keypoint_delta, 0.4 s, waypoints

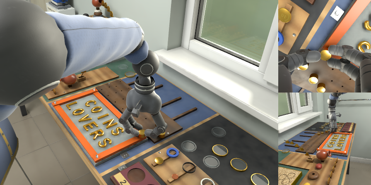R 25 603 670, 0 100 1, -92 -1 40, 13, tips 0 -19 157, 15 17 161, -15 17 160. Base. Camera 623, 1 55 84, 100 -2 0

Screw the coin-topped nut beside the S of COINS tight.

R499501500476500493522501504t500509496i500491494m500493496 B500500500
